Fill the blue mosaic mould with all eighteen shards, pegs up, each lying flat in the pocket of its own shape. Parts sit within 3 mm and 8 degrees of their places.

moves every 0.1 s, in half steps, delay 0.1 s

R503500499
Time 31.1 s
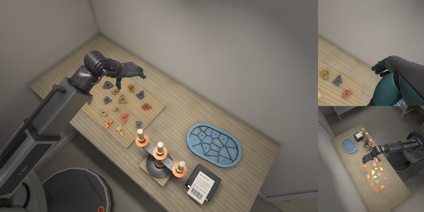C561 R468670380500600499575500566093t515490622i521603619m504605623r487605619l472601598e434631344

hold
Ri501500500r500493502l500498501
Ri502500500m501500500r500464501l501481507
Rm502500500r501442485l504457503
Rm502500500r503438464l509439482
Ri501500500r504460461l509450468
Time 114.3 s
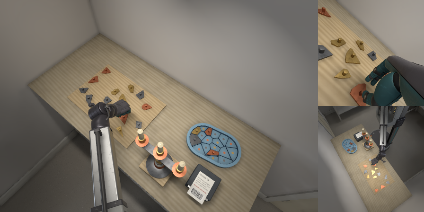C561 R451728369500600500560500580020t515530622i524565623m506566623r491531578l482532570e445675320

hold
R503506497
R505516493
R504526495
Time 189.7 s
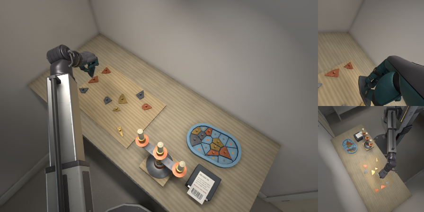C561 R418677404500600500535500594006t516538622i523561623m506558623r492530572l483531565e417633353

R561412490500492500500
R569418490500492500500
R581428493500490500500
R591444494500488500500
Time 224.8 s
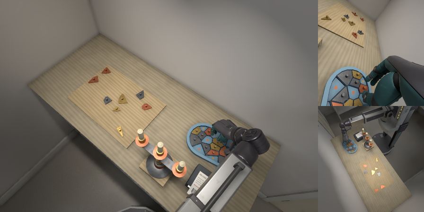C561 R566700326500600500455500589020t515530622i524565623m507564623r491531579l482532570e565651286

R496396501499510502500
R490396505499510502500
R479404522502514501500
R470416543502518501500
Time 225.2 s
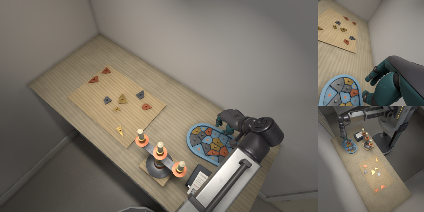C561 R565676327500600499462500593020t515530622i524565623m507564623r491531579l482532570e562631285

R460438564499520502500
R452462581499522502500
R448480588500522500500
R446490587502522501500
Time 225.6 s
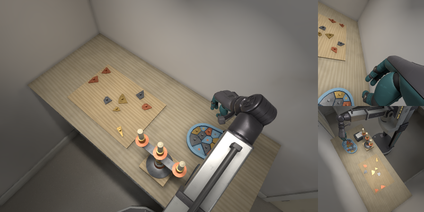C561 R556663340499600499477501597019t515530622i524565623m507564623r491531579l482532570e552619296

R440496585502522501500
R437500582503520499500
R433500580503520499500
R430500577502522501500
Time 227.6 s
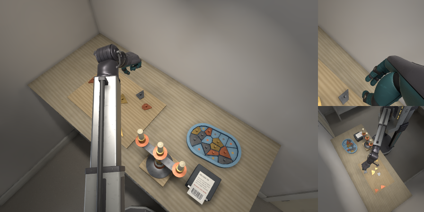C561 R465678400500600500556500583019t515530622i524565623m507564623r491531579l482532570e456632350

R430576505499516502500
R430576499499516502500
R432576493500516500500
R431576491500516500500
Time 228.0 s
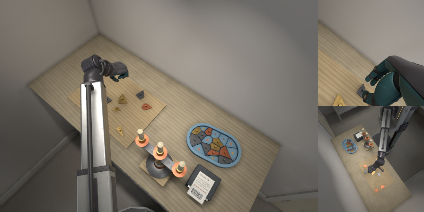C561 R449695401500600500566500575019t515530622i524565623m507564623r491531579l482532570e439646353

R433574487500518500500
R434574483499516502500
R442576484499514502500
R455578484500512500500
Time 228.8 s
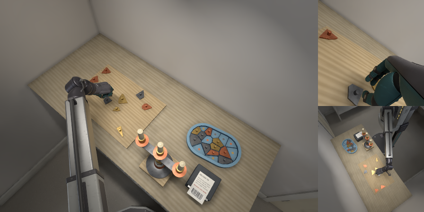C561 R427725396500600500579500561019t515530622i524565623m507564623r491531579l482532570e416673352

hold
hold
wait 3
R504498499
hold
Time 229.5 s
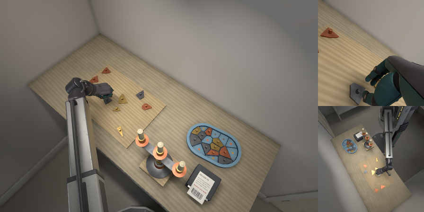C561 R426727396499600500579500561019t515530622i524565623m507564623r491531579l482532570e415674352

R504498501
hold
hold
R497510501
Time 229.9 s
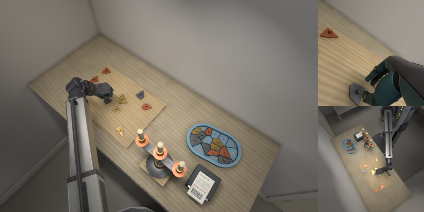C561 R426727396499600500579500561019t515530622i524565623m507564623r491531579l482532570e416674352

R494520504501500498500
R494530504
R497536501
R500528500
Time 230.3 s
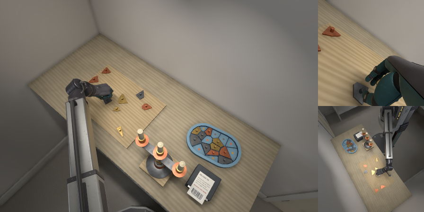C561 R425731397500600500579500561019t515530622i524565623m507564623r491531579l482532570e414678353

R502518501
R503510499
hold
hold
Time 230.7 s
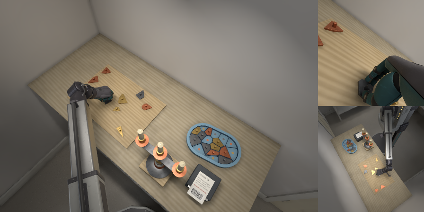C561 R425736397500600500579499561019t515530622i524565623m507564623r491531579l482532570e414682353

R504498501t500504500i500496500m500496500
Rt500505500i500495499m500495500
Rt500505500i500495499m500495500
Rt500505500i500497499m500494500
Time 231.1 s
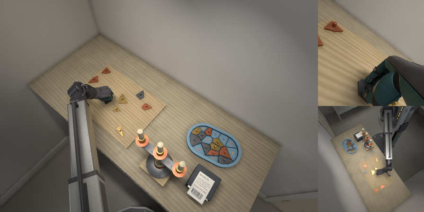C561 R425736397500600500579499561014t515533622i524562623m507562623r491531579l482532570e414682353

Rt500504500i500499500m500495500
Rt500500499
Rt500499499m499500499
Ri500499500
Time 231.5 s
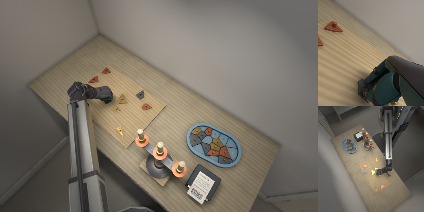C561 R425736397500600500579499561009t515535622i524559622m507558624r491531579l482532570e414682353

Ri500495499
hold
Ri500495499
Rt500503500i499499500m500499500r500500499
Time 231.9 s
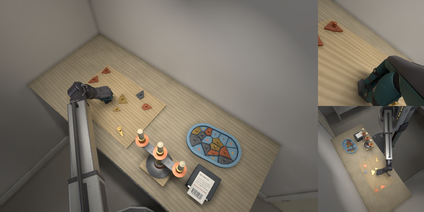C561 R425736397500600500579499561008t515534622i524555621m506558623r491531579l482532570e414682353

Rt500504499i499499500m500498499r500499497l501500498
Rt501505499r500499496l501499497
Ri500498499r500499496l501499497
Rr500499496l501500497
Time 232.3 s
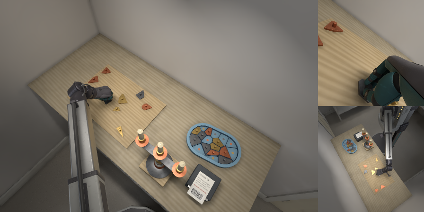C561 R425736397500600500579499561006t515535622i523555621m506558622r491531576l482532568e414682353

Rt500503499r500499496l501500498
hold
hold
R502484501
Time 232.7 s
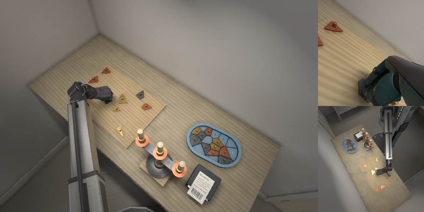C561 R425736397500600500579499561006t515535622i524554621m506558622r492530573l482531565e414682353

R504464501497500501500
R511436506497498501500
R519416511500494500500
R535410521500488500500
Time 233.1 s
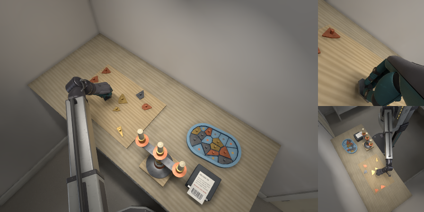C561 R426726398500600499578500562006t515535622i524554621m506558622r492530573l482531565e415675354

R551410529500484500500
R559412531500482500500
R558412529502480501500
R562412524502480501500
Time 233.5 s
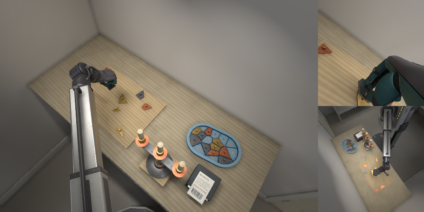C561 R436706404500600499570500572006t515535622i524554621m506558622r492530573l482531565e425658357

R564410518500480500500
R562410516500480500500
R564412512500480500500
R566410506500480500500
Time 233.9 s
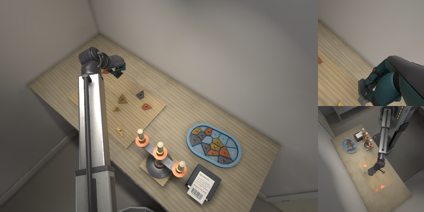C561 R449686408500600499558500582006t515535622i524554621m506558622r492530573l482531565e439641359

R565410502502480501500
R566414498502480501500
R570416493500478500500
R575422491500478500500
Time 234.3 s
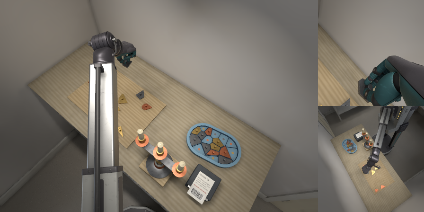C561 R462669409500600500546500589006t515535622i524554621m506558622r492530573l482531565e455624358

R583430487500478500500
R594446486500478500500
R601460485499480502500
R604474482499480502500
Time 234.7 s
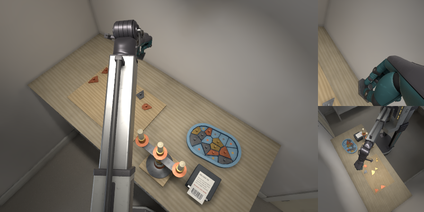C561 R482653406500600499528500596006t515535622i524554621m506558622r492530573l482531565e475610355

R608482481500480500500
R610492477500482500500
R607496472500484500500
R604498469500484500500i500499500r500500498l501500500
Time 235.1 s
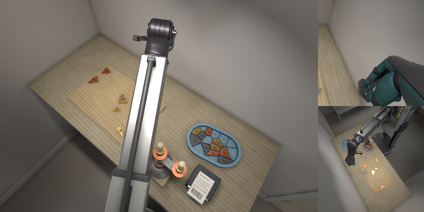C561 R505650402500600499514501599006t515535622i524554621m506558622r492530573l482531565e499607351

R606500465500482500500
R604500458500482500500
R601500453500484500500
R598500450500484500500
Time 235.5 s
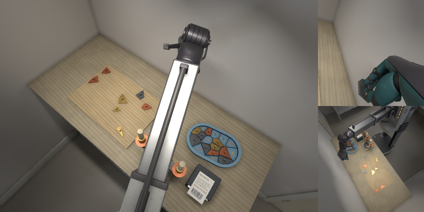C561 R528650394500600500500500600006t515535622i524555621m506558622r492530572l483531565e522607345

R595500447500482500500
R592498443500482500500
R592500437500484500500
R589500434498484499500
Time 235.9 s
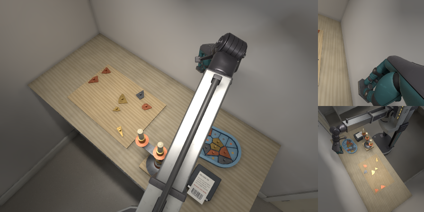C561 R549650382500600500486500599006t515535622i524554621m506558622r492530572l483531565e543607335

R588500431498484499500
R582504429499484502500
R581510427499482502500
R578520428498482499500
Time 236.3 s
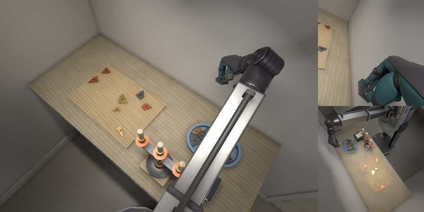C561 R567651367500600500474500597006t515535622i524554621m506558622r492530572l483531565e562608323

R573534432498484499500
R560560449500484500500
R550584467500486500500
R535596485498488499500
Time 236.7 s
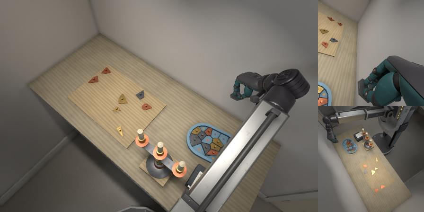C561 R582661354500600500462500592006t515535622i524554621m506558622r492530572l483531565e579615312

R522604497498490499500
R514604503500490500500
R508606503500490500500
R503606499500492500500
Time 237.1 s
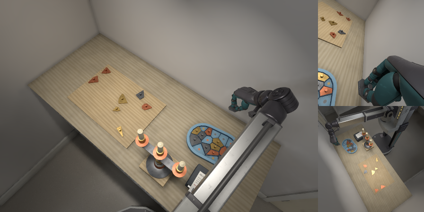C561 R586682354500600500455500589006t515535622i524554621m506558622r492530572l483531565e585635313

R499606497500490500500
R492602493500482500500
R486598486500476500500
R480580478500470500500
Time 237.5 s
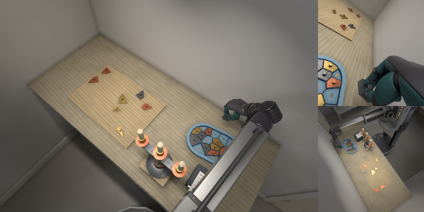C561 R585705353500600500446500584006t515535622i524554621m506558622r492530572l483531565e587655314

R478558473500466500500
R479534469498464499500
R480520467498464499500
R485522471500466500500
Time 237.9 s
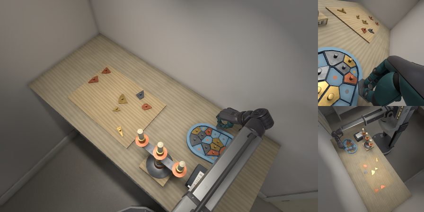C561 R581719348500600500427500568006t515535622i524554621m506558622r492530572l483531565e587667313

R488530474499470502500
R493532483499480502500
R498530493
R501518498498498499500
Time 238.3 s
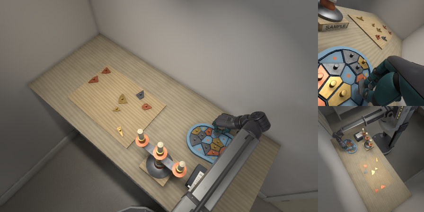C561 R577726342500600500414500550006t515535622i524554621m506558622r492530572l483531565e587673313

R501506498
R501502498
hold
hold
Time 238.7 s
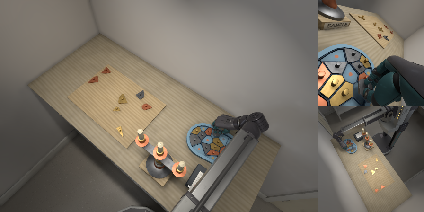C561 R577728342500600499413501550006t515535622i524554621m506558622r492530572l483531565e587675314

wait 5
R501502498
R500506500502498501500
R500510500
R502512501
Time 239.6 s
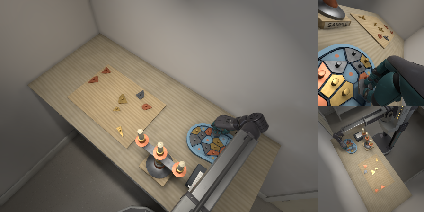C561 R577729342500600500413500549006t515535622i524554621m506558622r492530572l483531565e586676314

R503512499
R503510499
R501508498
R500510500
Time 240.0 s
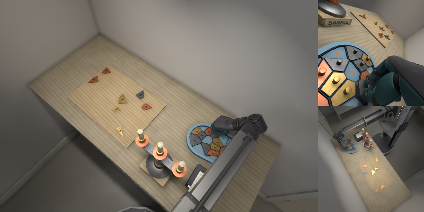C561 R577732342500600500413500549006t515535622i524554621m506558622r492530572l483531565e587678314

R500510500
R503510499
R503510499
R501510498
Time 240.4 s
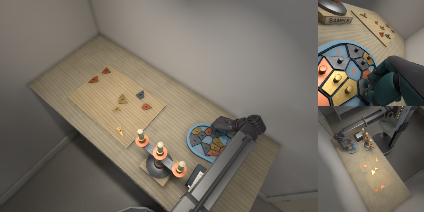C561 R577734342500600500413500549006t515535622i524554621m506558622r492530572l483531565e587680314

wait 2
Rm500499500
Rt500501500r500500499
Rt500499500i500501500m500501500r500500501l501500500
Rr499500500l499500500
Rt500499500m500501500r500500499l499500500
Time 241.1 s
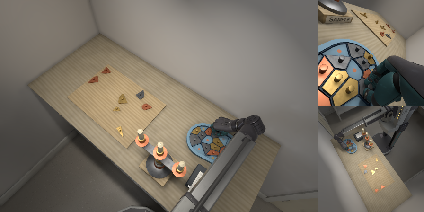C561 R577735342500600500413500549007t515535622i524555621m506558623r492530573l483531565e587681314

Rt500499500i500502501m500501500r500500499l500500501
Rt500497500i500503501m500503500l501500500
Rt500495500i500506502m500506500r500500501l501500501
Ri500508501m500505500r500501503l500501502
Rt500498500l500500504
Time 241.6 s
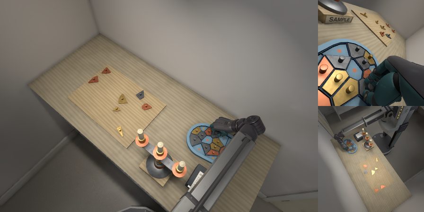C561 R577735342500600500413500549015t515531622i524560622m506563623r492530573l482531565e587682314

Rr500501503l500501504
Rr500501503l500501503
Rl500501502
R502488501l500501502
R502474501
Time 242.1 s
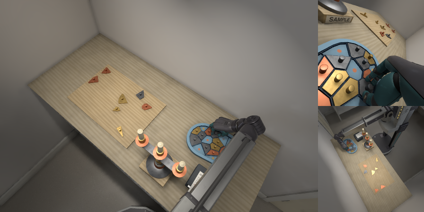C561 R577735342500600500413500549020t515530622i524565623m506565623r492531577l482532569e587682314

R502452507500506500500
R504432514500512500500
R506442525500522500500
R510466537500530500500
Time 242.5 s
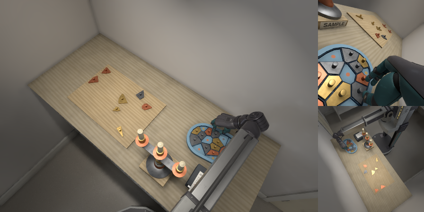C561 R578726344500600500415500553020t515530622i524565623m506565623r492531578l482532570e586673314

R513472541500534500500
R515464541502536501500
R513444541502534501500
R511426540500532500500
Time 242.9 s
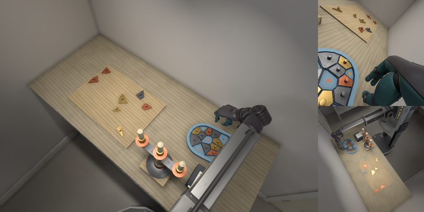C561 R580718353500600499431500572020t515530622i524565623m506565623r492531578l482532570e585666317

R506410532501524498500
R500402523503516499500
R497400516502512501500
R494398511500508500500
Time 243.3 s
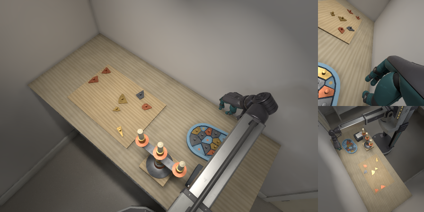C561 R581699360500600500446500584020t515530622i524565623m506565623r492531578l482532570e583649320

R490398505500506500500
R486398504500506500500
R485400501500506500500
R484400498
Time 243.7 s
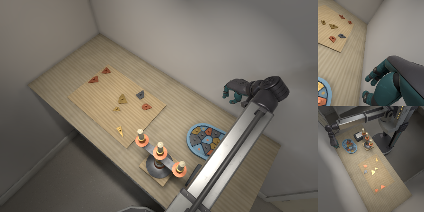C561 R578676362500600499451501587020t515530622i524565623m506565623r492531578l482532570e580630321

R484404497502504501500
R485410495501506503500
R487432493499504502500
R491456495
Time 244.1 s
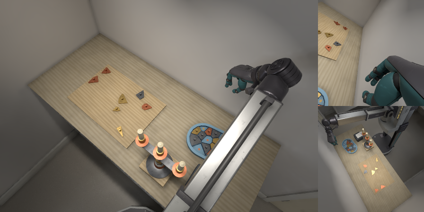C561 R574655362500600500454500589020t515530622i524565623m506565623r492531578l482532570e576611320

R497476497
hold
hold
hold
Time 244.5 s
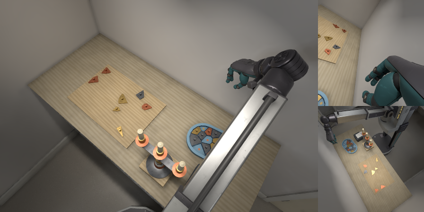C561 R573648361500600500455500589020t515530622i524565623m506565623r492531578l482532570e574605319

hold
hold
B499505500
B497513500
B496520500
